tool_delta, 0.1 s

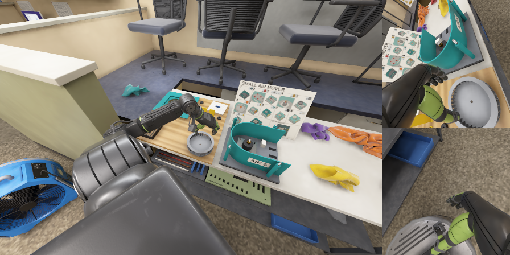R 260 924 -203, -32 69 64, 83 53 -15, 96, tips 15 -12 123, 21 106 124, 4 106 125, -13 107 122, -28 104 102. L 76 517 454, -8 98 19, -100 -8 -1, 76, tips 15 1 124, 21 -90 125, 4 -91 125, -12 -91 121, -28 -93 108. Base. Head 50 47. Camera 1424, 0 73 69, 100 0 0

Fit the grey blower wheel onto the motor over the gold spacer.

R500500500500500500500t500500500i500500500m500500500r500500500l500500500 L505524533498498504496t500495501i500502500m500501500r500500500l500500500 B500500500
